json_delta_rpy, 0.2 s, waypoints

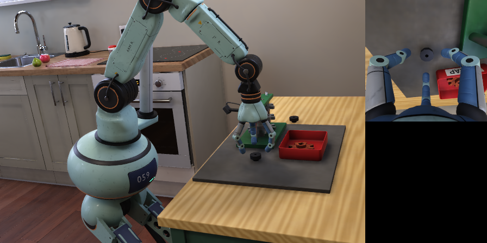R 418 124 62, 0 0 -100, 47 88 0, 71, tips 0 -44 147, 37 22 147, -38 21 147. Base. Camera 1054 -973 587, -61 73 -31, 79 60 -12

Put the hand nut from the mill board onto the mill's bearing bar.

{"arm": {"position": {"x": 0.3, "y": 0.1, "z": -3.8}, "rotation": {"roll": 0.0, "pitch": -0.1, "yaw": 0.0}, "thumb": {"thumb_x": 0.0, "thumb_y": -0.3, "thumb_z": 0.1}, "index": {"index_x": 0.6, "index_y": 0.4, "index_z": -0.5}, "middle": {"middle_x": -0.4, "middle_y": 0.5, "middle_z": -0.4}}}
